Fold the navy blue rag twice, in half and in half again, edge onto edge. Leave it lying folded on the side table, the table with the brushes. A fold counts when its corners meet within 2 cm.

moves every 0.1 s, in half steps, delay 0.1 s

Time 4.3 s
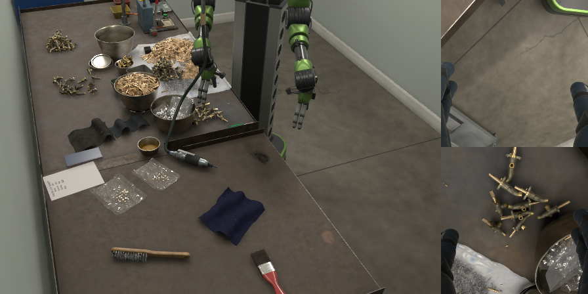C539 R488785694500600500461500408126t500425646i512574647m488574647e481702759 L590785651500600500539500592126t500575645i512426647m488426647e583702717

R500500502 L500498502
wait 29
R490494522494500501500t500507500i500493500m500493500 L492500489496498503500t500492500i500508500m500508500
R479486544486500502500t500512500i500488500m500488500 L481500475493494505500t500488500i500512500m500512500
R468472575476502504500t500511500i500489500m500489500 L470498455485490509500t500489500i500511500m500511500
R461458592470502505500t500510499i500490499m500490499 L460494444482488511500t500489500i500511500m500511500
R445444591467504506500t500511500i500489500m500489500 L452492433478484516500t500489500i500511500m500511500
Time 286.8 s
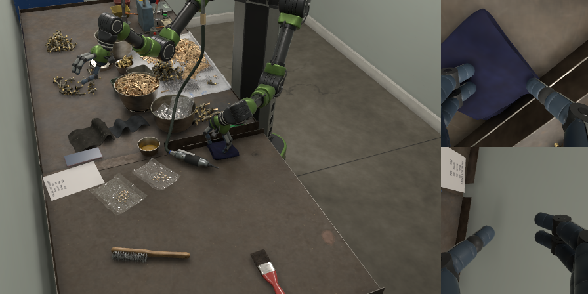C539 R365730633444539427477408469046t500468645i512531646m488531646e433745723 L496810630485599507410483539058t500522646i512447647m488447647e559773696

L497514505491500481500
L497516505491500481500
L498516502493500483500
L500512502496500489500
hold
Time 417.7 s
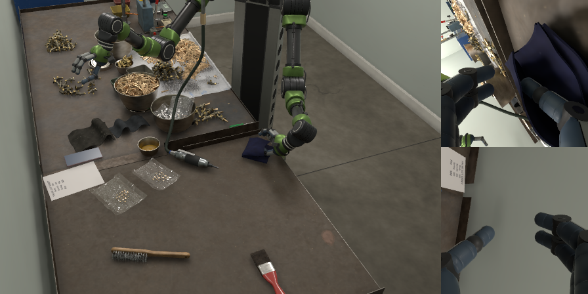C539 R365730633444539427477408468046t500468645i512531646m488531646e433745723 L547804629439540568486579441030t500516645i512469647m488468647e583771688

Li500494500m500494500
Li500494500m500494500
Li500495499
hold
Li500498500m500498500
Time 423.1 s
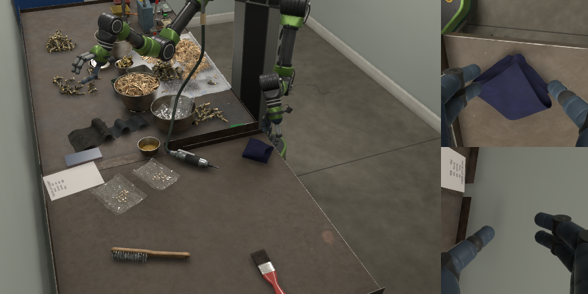C539 R365730633444539427477408469046t500468645i512531646m488531646e433745723 L556796631499600501537502407076t500547645i512454647m488454647e574785716

hold
hold
L503510506t500496500i500504500m500504500
L503522508t500495500
L506532511i500504500m500504500
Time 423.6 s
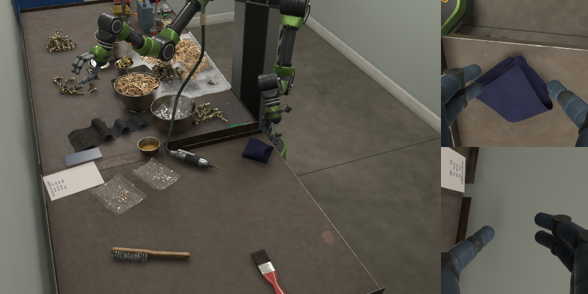C539 R365730633444539427477408468046t500468645i512531646m488531646e433745723 L556798632500600500537500407073t500546645i512456647m488456647e574786718

L506536511t500497500
L508540513t500499500
L508542513t500496500i500503500m500503500
L506542509t500499500i500501500m500501500
L503542506t500501500
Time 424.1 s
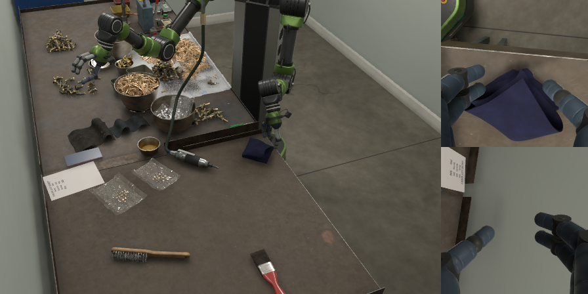C539 R365730633444539427477408468046t500468645i512531646m488531646e433745723 L558806634500600500537500407065t500541645i512459647m488459647e576787724

L500538502
L500534502t500501500
L500520502
L502510502
hold
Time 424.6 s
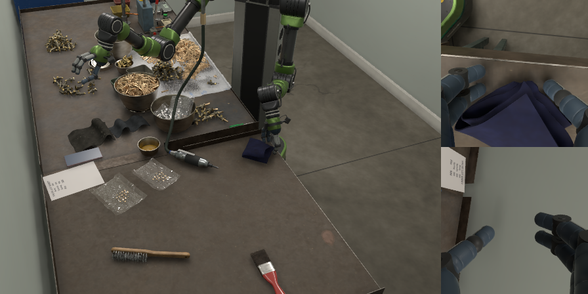C539 R365730633444539427477408468046t500468645i512531646m488531646e433745723 L558813634500600500537500407066t500542645i512459647m488460647e577788728

hold
hold
Lt500496500i500504500m500504500
Lt500488500i500512500m500512500
Lt500488500m500512500
Lt500492500i500507500m500507500
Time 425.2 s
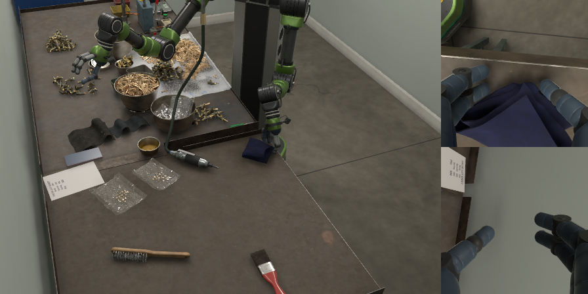C539 R365730633444539427477408468046t500468645i512531646m488531646e433745723 L558814634500600500537500407052t500535646i512466647m488466647e577788728

Lt500496499i500504499m500504499
Lt500497500i500504500m500504500
Li500503499m500503499
Lt500493499i500506499m500506499
Lt500489497i500509498m500509498
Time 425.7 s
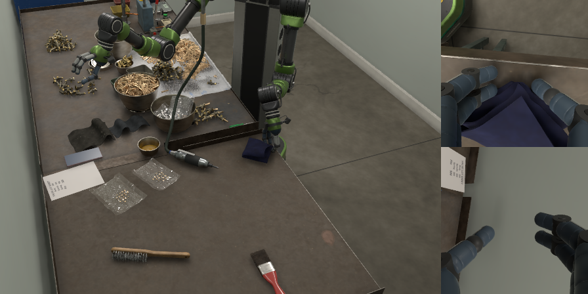C539 R365730633444539427477408468046t500468645i512531646m488531646e433745723 L558814634500600500537500407038t500528645i512473646m488473646e577788728

Lt500490497m500508498
Lt500495499m500505499
Li500502500m500502500
Lt500502502i500500501m500500501
Li500499501
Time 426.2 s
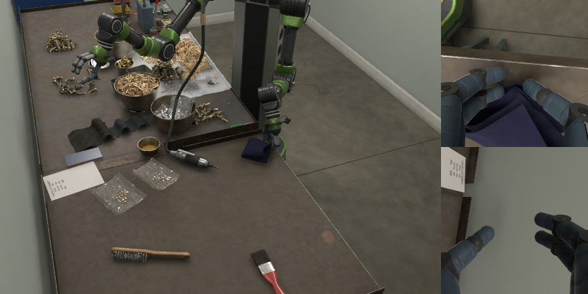C539 R365730633444539427477408468046t500468645i512531646m488531646e433745723 L558814634500600500537500407020t500518643i512481645m488481645e577788728

Lt500502501
hold
hold
Lt500501501i500499501m500499501
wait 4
Lt500505500i500496500m500496500
Lt500514500i500486500m500486500
Lt500519500i500481500m500481500
Lt500515500i500484500m500484500
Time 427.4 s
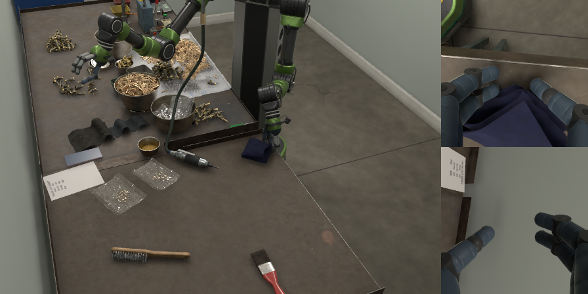C539 R365730633444539427477408468046t500468645i512531646m488531646e433745723 L558814634500600500537500407042t500530646i512471647m488472647e577788728

hold
hold
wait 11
L498498500t500492500i500508500m500508500
L496500499t500488500i500512500m500512500
Lt500488500i500512500m500512500
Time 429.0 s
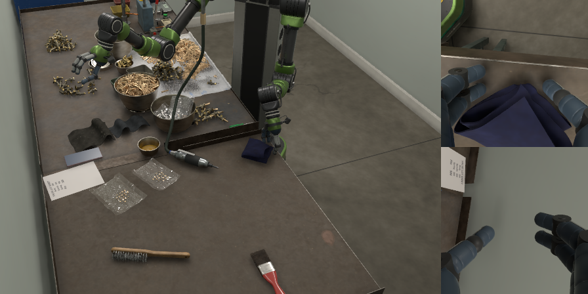C539 R365730633444539427477408468046t500468645i512531646m488531646e433745723 L558814634500600500537500407062t500540646i512461647m488461647e577788728

L498500500t500498500i500501500m500501500
Lt500494499i500504499m500504499
L500498502t500499500i500501500m500501500
Lt500494499i500505499m500505499
Lt500498500i500503500m500503500
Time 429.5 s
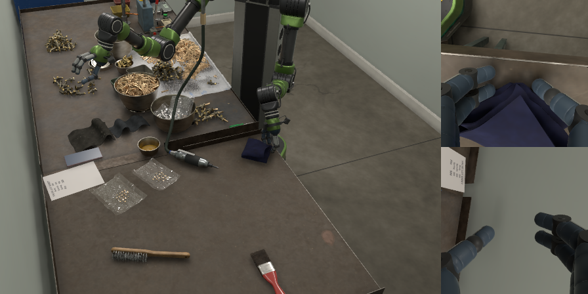C539 R365730633444539427477408468046t500468645i512531646m488531646e433745723 L557814634500600500537500407040t500528645i512471646m488471646e577788727

Lt500497500m500502500
Lt500494498i500505499m500505499
Lt500489497i500508498m500508498
hold
Lt500496500i500503500m500504500
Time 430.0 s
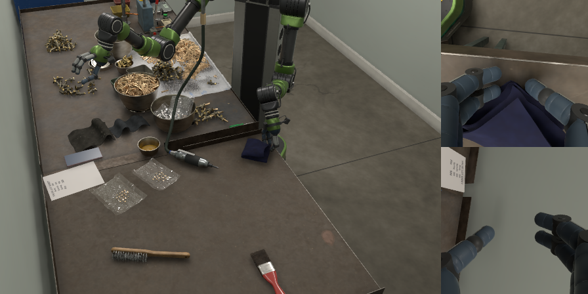C539 R365730633444539427477408468046t500468645i512531646m488531646e433745723 L557814634500600500537500407023t500519643i512479645m488479645e577788728

Lt500500501
Lt500502501m500500501
Lt500502501i500500501
Lt500502501m500499501
Li500499501
hold
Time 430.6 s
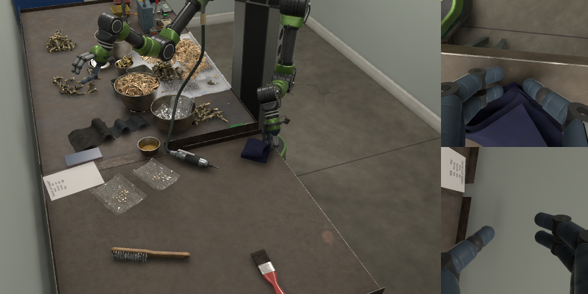C539 R365730633444539427477408468046t500468645i512531646m488531646e433745723 L557814634500600500537500407021t500518644i512480646m488480646e577788728

hold
Lt500502501i500499500m500499500
Lt500510502i500492501m500492501
Lt500519501i500484500m500483500
Lt500520500i500482500m500481500
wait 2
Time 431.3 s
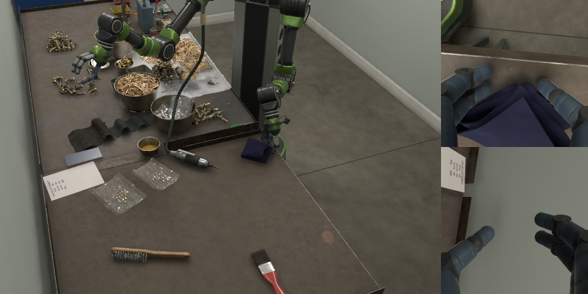C539 R365730633444539427477408468046t500468645i512531646m488531646e433745723 L557814634500600500537500407058t500538646i512464647m488463647e577788728

Li500497500
Lm500499500
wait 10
L505480503t500508500i500492500m500493500
L507458503t500514500i500486500m500487500
L507438503t500512500m500488500
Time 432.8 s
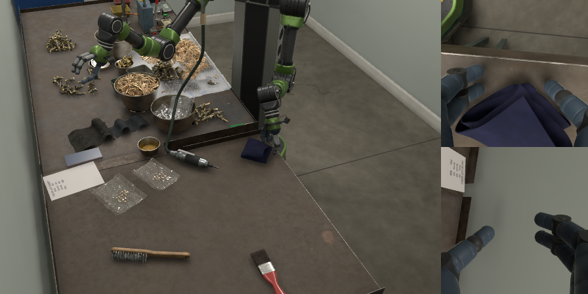C539 R365730633444539427477408468046t500468645i512531646m488531646e433745723 L557812634500600500537500407073t500546646i512455647m488456647e577788727

L502428502
L496422499
L487422494
L471434487
L456448481
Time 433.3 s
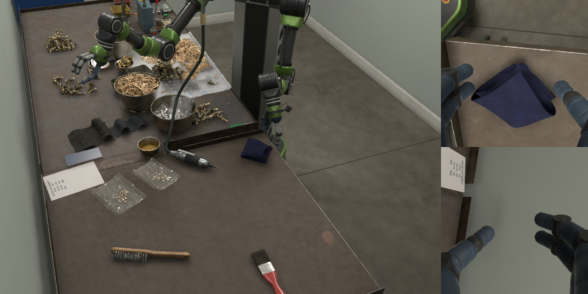C539 R365730633444539427477408468046t500468645i512531646m488531646e433745723 L556796634500600500537500407092t500555646i512446647m488446647e575786721

L447460477
L450470478
L465480486
hold
hold
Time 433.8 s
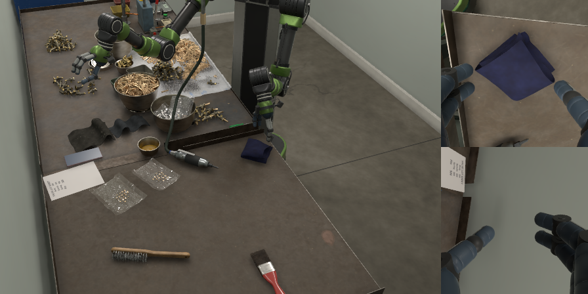C539 R365730633444539427477408468046t500468645i512531646m488531646e433745723 L546789629500600500537500407092t500555646i512446647m488446647e569783711

hold
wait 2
L502500502
L504500501
hold
hold
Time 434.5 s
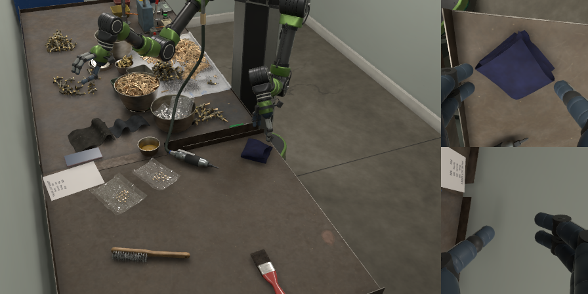C539 R365730633444539427477408468046t500468645i512531646m488531646e433745723 L546789629500600500537500407092t500555646i512446647m488446647e568783711

hold
L511480506t500505500i500495500m500495500
L522458510t500513500i500487500m500487500
L535434514t500518500i500482500m500482500
L542420517m500486500
L544414519t500507500i500493500
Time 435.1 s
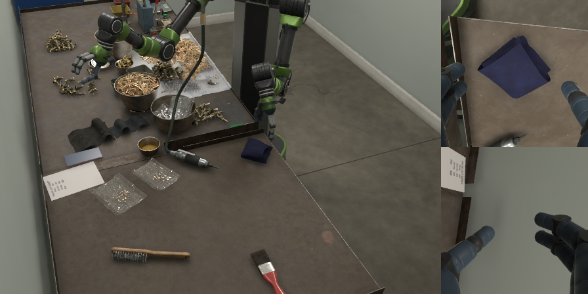C539 R365730633444539427477408468046t500468645i512531646m488531646e433745723 L550783631500600500537500407117t500568646i512433647m488434647e569782709

L544414519i500498500m500498500
L538426518t500501500
L531440513
L520464509
hold
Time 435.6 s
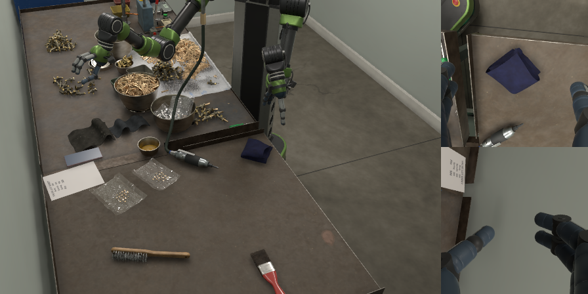C539 R365730633444539427477408468046t500468645i512531646m488531646e433745723 L558766634500600500537500407126t500575646i512426647m488426647e569778701

hold
hold
L500498502
hold
hold
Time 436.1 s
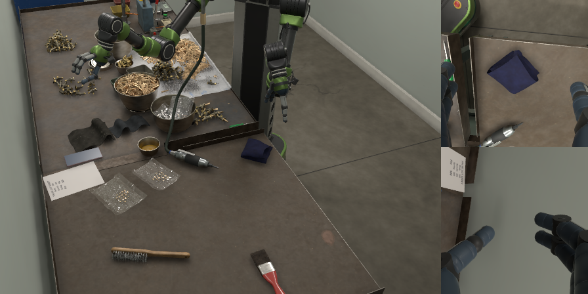C539 R365730633444539427477408468046t500468645i512531646m488531646e433745723 L559764634500600500537500407126t500575646i512426647m488426647e569778700

hold
hold
hold
hold
hold
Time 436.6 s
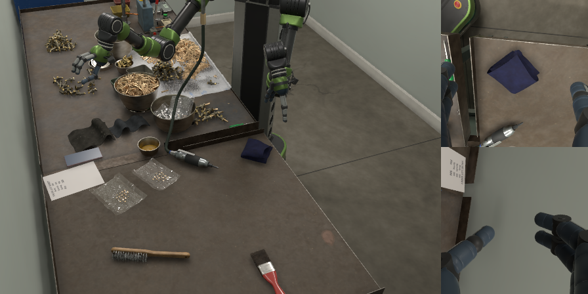C539 R365730633444539427477408468046t500468645i512531646m488531646e433745723 L559764634500600500537500407126t500575646i512426647m488426647e569778700

done
